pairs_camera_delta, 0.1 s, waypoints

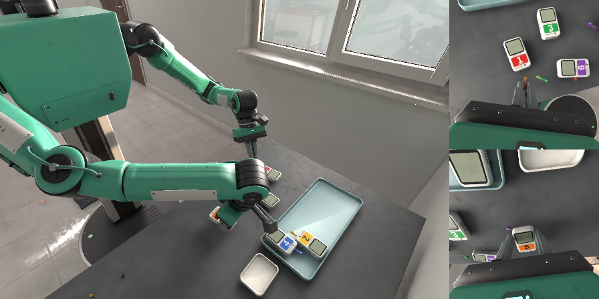R 12 196 635, -21 63 75, -61 52 -60, 44. L 106 31 845, 18 95 26, -93 25 -26, 5. Camera 589, -2 -78 -63

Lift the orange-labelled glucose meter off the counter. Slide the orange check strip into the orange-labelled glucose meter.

R: position x=+29 y=-69 z=+6 rotation rx=-1.0 ry=+20.2 rz=+3.7 grip=-14 | L: position x=+29 y=-67 z=-28 rotation rx=+7.2 ry=+19.6 rz=+3.2 grip=-5
